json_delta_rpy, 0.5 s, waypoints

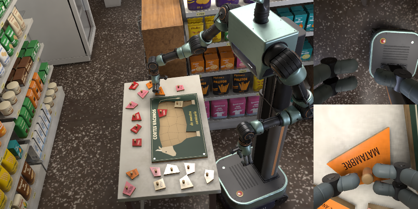R 454 -522 845, 0 1 -100, 50 86 0, 14, tips 0 -16 129, 12 16 130, -12 15 130. L 249 257 899, 0 0 -100, 0 -100 0, 18, tips 0 18 129, 12 -17 131, -12 -17 131. Base. Camera 851 1121 2375, -16 -69 -70, -93 33 -12

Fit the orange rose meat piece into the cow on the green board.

{"right": {"position": {"x": 0.2, "y": 0.8, "z": -9.1}, "rotation": {"roll": -0.1, "pitch": -0.1, "yaw": 0.0}, "grip": 0.09, "thumb": {"thumb_x": 0.0, "thumb_y": 0.9, "thumb_z": -0.3}, "index": {"index_x": 0.0, "index_y": -1.8, "index_z": 0.2}, "middle": {"middle_x": 0.0, "middle_y": -2.1, "middle_z": 0.2}}, "left": {"position": {"x": -0.3, "y": -0.2, "z": 0.1}, "thumb": {"thumb_x": 0.0, "thumb_y": -0.2, "thumb_z": 0.0}, "index": {"index_x": 0.0, "index_y": -0.3, "index_z": 0.1}, "middle": {"middle_x": 0.0, "middle_y": -0.3, "middle_z": 0.1}}, "base": {"forward": -0.1, "left": -0.2, "turn_left": 0.0}}
